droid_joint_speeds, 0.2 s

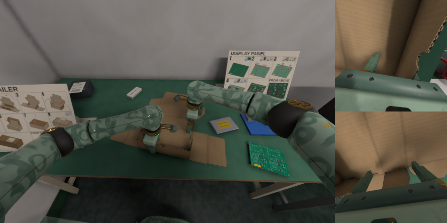R joints 85 10 -97 61 110 -90 -4, 565 -64 839, -1 1 -100, 99 -13 -1, 109. L joints 59 27 -73 102 94 -115 8, 432 99 815, 0 0 -100, -99 14 0, 59. Torso joints 314. Base. Camera 153 9 1350, 68 7 -73, 11 -99 0

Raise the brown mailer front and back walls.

[0.05, 0.30, -0.03, 0.46, -0.01, -0.02, 0.18, 0.01, 0.00, 0.00, 0.01, -0.01, 0.00, 0.01, -0.02, 0.46, -0.001, 0.000, 0.000, 0.00]
